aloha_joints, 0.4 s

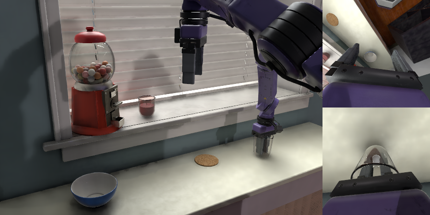R joints 121 30 -47 99 65 -39 -44, 281 -612 671, 0 0 -100, 71 71 0, 23. L joints 130 -11 73 44 89 128 -171, 493 -87 1102, 0 0 -100, 0 100 0, 94. Torso joints 629. Camera 346 671 1273, 28 -91 -32, -96 -29 0
[2.275, -0.194, 1.273, 0.775, 1.553, 2.240, -2.992, 1.00, 2.104, 0.525, -0.821, 1.725, 1.142, -0.683, -0.766, 0.25, 0.629]

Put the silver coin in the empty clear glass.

[2.275, -0.194, 1.273, 0.775, 1.553, 2.240, -2.993, 1.00, 2.104, 0.525, -0.822, 1.725, 1.142, -0.684, -0.765, 0.23, 0.629]
